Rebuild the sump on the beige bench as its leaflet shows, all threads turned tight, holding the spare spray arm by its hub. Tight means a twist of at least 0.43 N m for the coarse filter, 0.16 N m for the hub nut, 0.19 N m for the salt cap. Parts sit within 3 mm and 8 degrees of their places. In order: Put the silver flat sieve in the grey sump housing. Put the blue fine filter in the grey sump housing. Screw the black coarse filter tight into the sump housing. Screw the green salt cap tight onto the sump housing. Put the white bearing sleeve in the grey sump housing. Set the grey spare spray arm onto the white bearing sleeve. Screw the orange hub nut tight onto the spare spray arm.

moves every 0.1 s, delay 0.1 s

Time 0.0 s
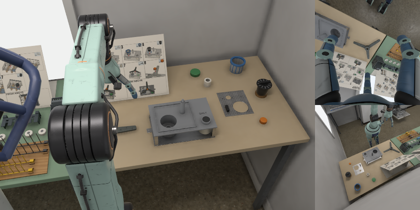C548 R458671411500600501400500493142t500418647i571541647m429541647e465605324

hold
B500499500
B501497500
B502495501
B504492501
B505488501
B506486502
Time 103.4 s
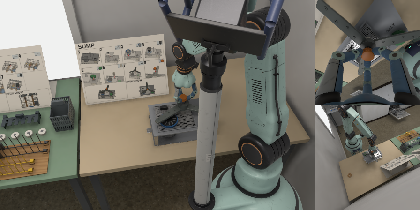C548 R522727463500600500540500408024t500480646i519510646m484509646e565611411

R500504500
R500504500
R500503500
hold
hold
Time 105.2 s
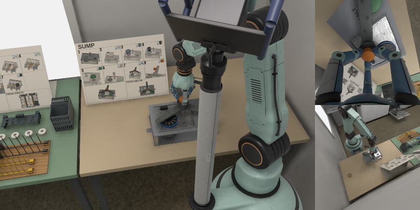C548 R522729464500600501408500460024t500480645i519510646m484510646e565612412

R501501500499553500500
R501502500499553500500
R501501500500553499500i476487486m520487488
R500501500500553499500
R500501500500553500500
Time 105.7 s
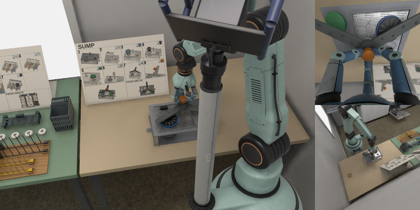C548 R522729464500600500413500549024t500480645i519510646m484509646e565612412

R501501500500553500500
R500501500500553500500
R500501499500553500500
R500501499500553500500
R500501500500554500500
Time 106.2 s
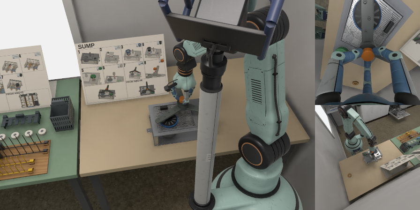C548 R522729464500600500496500600024t500480645i519510646m484509646e565612412

R500501500500553500500
R500501500500554500500
R499501500500553500500
R499501500500553499500
R499501500500552499500
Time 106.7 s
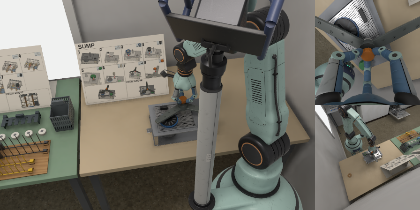C548 R522729463500600500589500546024t500480645i519510646m484509646e565612412

R499501500500552500500
R500501500500554500500
R500501501500553500500t501513494i481490490m516491491
R499501501500542500500t500505498i493497497m506497497
R500501500500530500500t500499500i501501500m499501500
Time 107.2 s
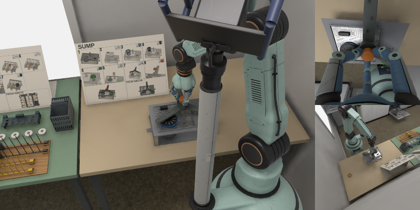C548 R522729463500600500592500462024t500480645i519510646m483509646e565612412

R500501500500515500500t500497500i503501500m498501500
Rt500495500i504502500m496502500
R500501500500501500500t500493500i505503500m493504500
hold
Rt500497501
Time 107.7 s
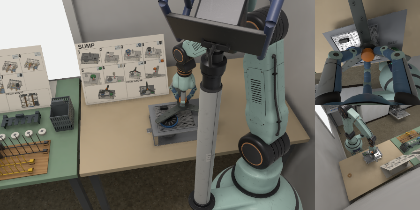C548 R522730463500600500582500443039t500472646i524513646m477513646e565612412

R500500500500498500500i500501501
R500500500500488500500
R500500500500475500500
R500499501500460500500
R500499501500449500500
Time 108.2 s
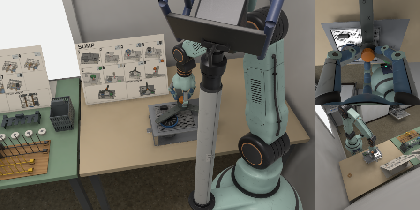C548 R522729463500600500597500477041t500471647i524514647m475514646e565612412

R501499500500444500500
R501499500500444500500
R500499501500444501500
R500499501500444501500
R500499500500443500500
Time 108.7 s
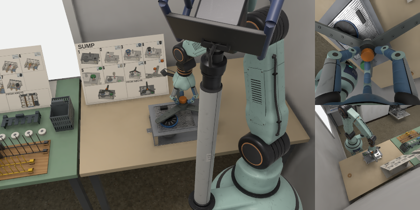C548 R522729464500600500574500567041t500471647i524514647m475514646e565612412

R500500500500444500500
R500500500500444500500
R500500500500443500500
R500500500500443500500
R500500500500443500500
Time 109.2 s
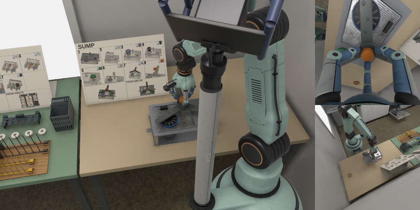C548 R522729464500600501466500594041t500471647i524514647m475514646e565611412

R500500500499443500500
R500500500499444500500
R500500500500443500500
R500500500500443501500
R500500500500444501500
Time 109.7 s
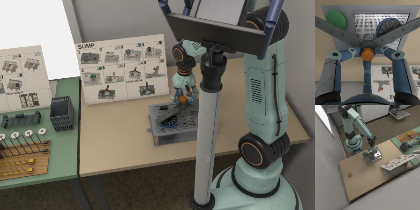C548 R522729464500600500401500514041t500471647i524514647m475514646e565612412

R500500500500443500500
R500500500500443500500
R500500500500444500500
R500500500500443500500
R500500500500444500500t500505500i495497499m504498500
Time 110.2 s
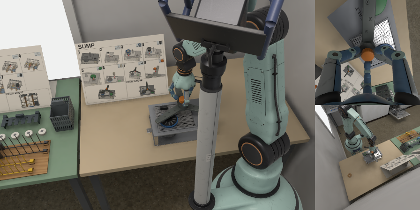C548 R522729464500600500441500420041t500471647i524514647m475514646e565612412

R500500500500443501500
R500500500500446501500t500505500i495497500
R500500500500457500500t500505500i496497500m504498500
R500500500500470500500t500505500i496497500
R500500500500484500500t500501500i495497500m503498501
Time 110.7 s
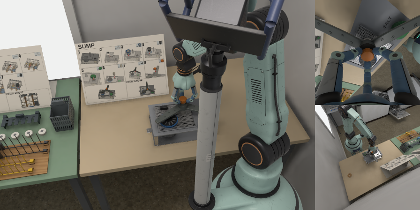C548 R522729464500600500525500403029t500478647i519511647m480512646e565612412

Rt500501499i499499499m500501500
Rt500510496i488493494m511494495
R500500500500502500500t500519491i478487486m522488487
R500500500500512500500t500525487i471483480m529484481
R500500500500525500500
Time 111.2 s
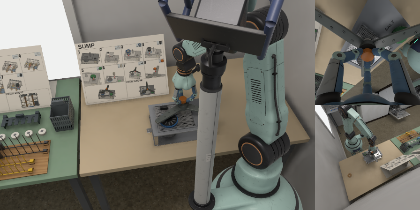C548 R522729464500600500525500403025t500480646i517510646m482510646e565612412

R500499500500540500500t500522488
R500499499500552500500m526485483
R500499499500556500500
R500499500500557499500
R500499500500556499500
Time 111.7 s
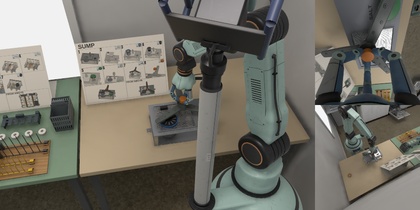C548 R522729464500600500435500424024t500481646i517510646m482510646e565612412

R500499500500557500500
R500499500500557500500
R500499500500557500500
R500499500500557500500
R500499500500558500500
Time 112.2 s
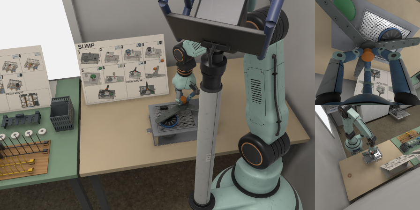C548 R522729464500600500402500522024t500481646i517510646m482510646e565612412

R500499500500557499500
R500499500500555499500
R500499500500556500500
R500499500500557500500
R500499501500557500500
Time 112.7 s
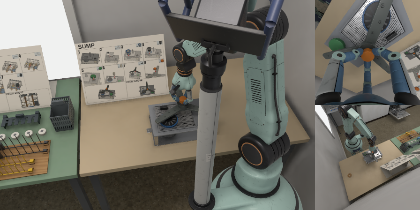C548 R522729463500600500473500596024t500480646i517510646m482510646e565612412

R500499501500557500500
R500499500500558500500
R500499500500557499500
R500499501500557499500
R500499501500556500500
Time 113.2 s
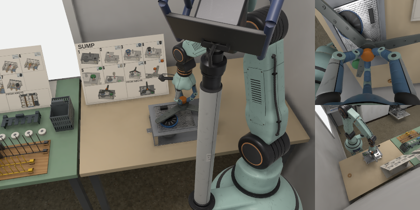C548 R522729464500600500573500569024t500480646i517510646m482510646e565612412

R501499500500556500500
R501499500500556500500
R500499500500556499500
R501499500500554499500t500517492i478487487m521489488
R501499500500543500500t500506498i492495497m508496497
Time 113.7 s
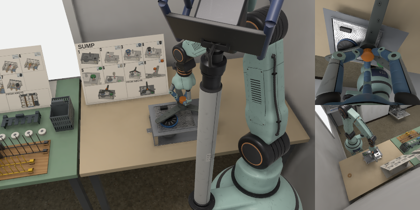C548 R522729464500600500595500470024t500480646i517510646m482510646e565612412

R501499500500531500500t500499500i501500500m499500500
R501499500500517500500t500497500i502502500m497501500
Rt500496499i504503499m496502499
R500500500t500494500i506504500m494504500
Rt500494500
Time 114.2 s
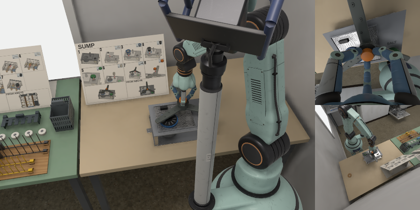C548 R522729464500600500582500443034t500475646i521512646m478512646e565612412

R500500500500498500500t500496500m497502501
R500500500500488500500t500499500
R500500500500475500500
R500500500500460500500
R500500500500449500500
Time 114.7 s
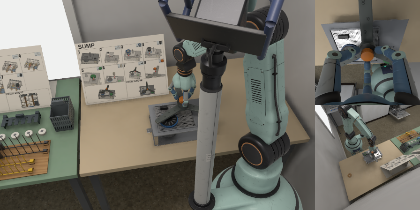C548 R522729464500600500597500478042t500472646i525514647m475514647e565612412

R500500500500445500500
R500500500500444500500
R500500500500444501500
R500500500500444501500
R500500500500443500500
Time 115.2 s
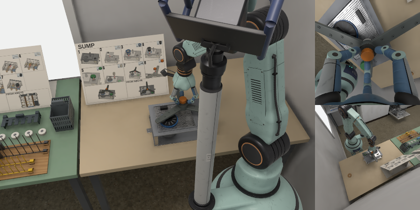C548 R522729464500600500567500574042t500472646i525514647m475514647e565612412

R500500500500443500500
R500500500500444500500
R500500500500443500500
R500500500499444500500
R500500500499445500500
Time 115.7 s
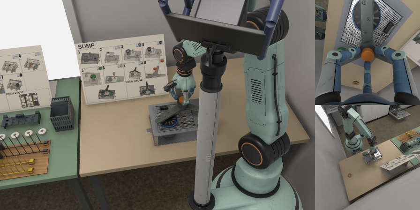C548 R522729464500600500475500597042t500472646i525514647m475514647e565612412

R500500500500445500500
R500500500500444501500
R500500500500444501500
R500500500500444500500
R500500500500444500500
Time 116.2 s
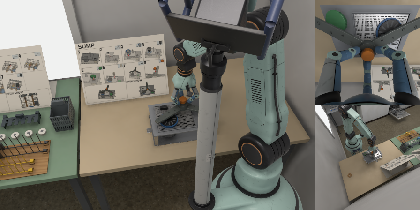C548 R522729464500600500401500515042t500472646i525514647m475514647e565612412

R500500500500443500500
R500500500500445500500
R500500500500443500500
R500500500500444501500
R500500500500443501500t500504500i495497500m504498500
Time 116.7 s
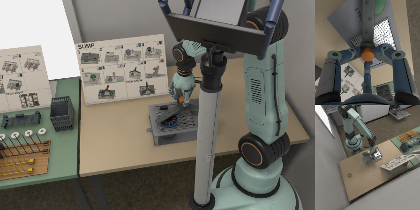C548 R522729464500600500440500420042t500472646i525514647m475514647e565612412

R500500500500443500500
R500500500500446500500t500504500m504498500
R500500500500456500500t500504500i495497500m504498500
R500500500500470500500t500504500i495497500m504498500
R500500500500484501500t500504500i495497500m504498500
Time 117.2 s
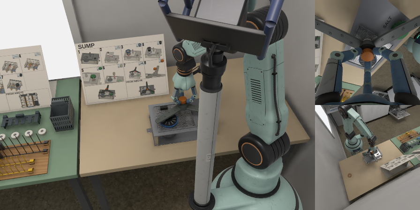C548 R522729464501600500524500403029t500477646i519511647m480512647e565612412

Rt500501500i498499499m502499499
Rt500508496i487492493m512494494
R500500500500502500500t500517491i477486485m523488486
R500500500500512499500t500523488i471483479m529484481
R500499500500525499500t500521489i472483480m528485482
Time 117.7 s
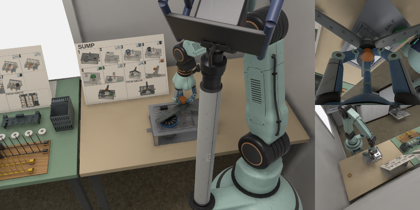C548 R522730464500600500520500402025t500480645i517510646m482510646e565612412

R500499500501539500500
R500499500501551500500m527486483
R500499500500555500500
R500499500500557500500
R501499500500556500500
